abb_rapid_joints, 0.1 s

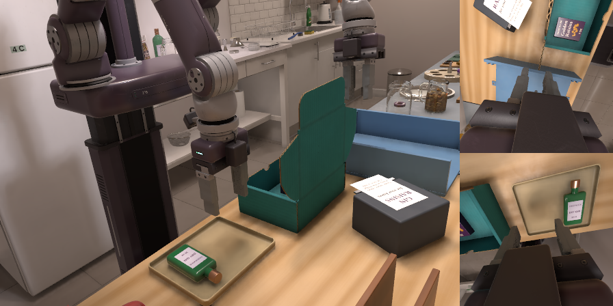R joints 1 42 21 86 1 31 -2, 493 -196 951, -1 1 -100, -1 -100 -1, 67. L joints 2 43 7 78 18 45 -104, 578 161 1063, 13 -21 -97, -99 -1 -13, 30. Torso joints 812. Base. Camera 905 -606 1283, -64 67 -39, 75 66 -9
T_ROB_R: MoveAbsJ [1.4,42.3,21.4,85.8,1.5,30.8,-2.0], vmax, fine, tool0;
T_ROB_R: g_MoveTo 67.2;
T_ROB_L: MoveAbsJ [2.2,43.3,7.1,78.4,17.5,45.1,-104.1], vmax, fine, tool0;
T_ROB_L: g_MoveTo 29.8;
Set_torso [811.5];
Set_base [0.0,0.0,0.0];

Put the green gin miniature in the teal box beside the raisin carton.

T_ROB_R: MoveAbsJ [8.8,42.5,21.7,85.6,0.3,30.2,-7.8], vmax, fine, tool0;
Set_base [-0.1,0.0,0.0];
